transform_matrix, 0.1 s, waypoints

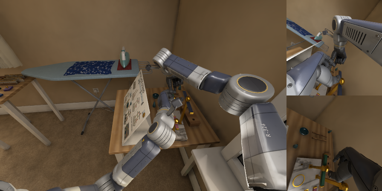R 650 -133 973, -23 -23 -94, 87 -49 -9, 19, tips 15 23 125, 15 70 125, 7 44 74, -10 40 66, -22 39 59. L 531 -125 1033, 62 -75 -23, -78 -60 -15, 19, tips 15 -23 125, 15 -71 126, 6 -43 75, -10 -41 66, -22 -39 59. Base. Head 4 39. Camera 119 6 1363, 77 6 -64, 7 -100 0
right matrix: 0.439 0.869 -0.229 0.650 0.841 -0.487 -0.234 -0.133 -0.315 -0.090 -0.945 0.973; gripper: 0.019; thumb: 0.015 0.023 0.125; index: 0.015 0.070 0.125; middle: 0.007 0.044 0.074; ring: -0.010 0.040 0.066; little: -0.022 0.039 0.059
left matrix: 0.029 -0.782 0.622 0.531 -0.274 -0.605 -0.748 -0.125 0.961 -0.149 -0.231 1.033; gripper: 0.019; thumb: 0.015 -0.023 0.125; index: 0.015 -0.071 0.126; middle: 0.006 -0.043 0.075; ring: -0.010 -0.041 0.066; little: -0.022 -0.039 0.059
base: 0.000 0.000 0.000
head: 0.075 0.685

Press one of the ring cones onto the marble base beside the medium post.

right matrix: 0.449 0.864 -0.228 0.650 0.839 -0.495 -0.226 -0.134 -0.309 -0.090 -0.947 0.973; thumb: 0.015 0.022 0.125; ring: -0.010 0.040 0.065; little: -0.021 0.039 0.059
left matrix: 0.032 -0.781 0.623 0.531 -0.272 -0.607 -0.747 -0.126 0.962 -0.145 -0.232 1.034; gripper: 0.020; thumb: 0.015 -0.023 0.124; middle: 0.006 -0.043 0.074; ring: -0.010 -0.041 0.065; little: -0.021 -0.039 0.059
base: 0.000 0.000 0.001
